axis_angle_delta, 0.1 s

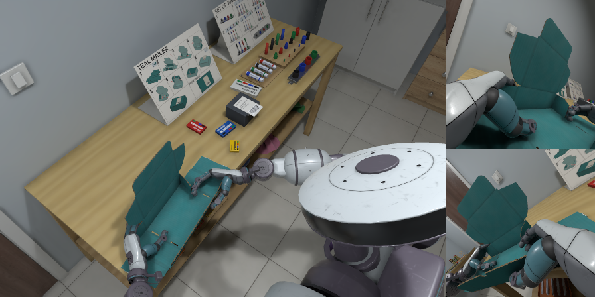R 574 -115 815, 1 95 -30, 100 0 3, 68, tips 21 13 153, 30 101 155, 6 102 154. L 645 90 801, 19 -88 -44, -93 -1 -38, 69, tips 36 -17 153, 30 -107 154, 6 -105 154. Base. Camera 155 358 1920, 36 -50 -79, -80 -61 2

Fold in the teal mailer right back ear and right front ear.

right position: 0.1 1.0 -0.1; rotation: -0.24 0.89 0.38 0.1; gripper: 1.9; thumb: 0.3 3.7 -0.7; index: 0.0 -2.3 -0.3; middle: 0.0 -1.2 -0.2
left position: -0.1 -0.5 -1.5; rotation: -0.58 0.13 -0.80 1.3; gripper: 7.5; thumb: -1.5 0.8 0.0; index: 0.0 0.3 0.0; middle: 0.0 0.1 0.0
base: 0.0 0.0 0.0
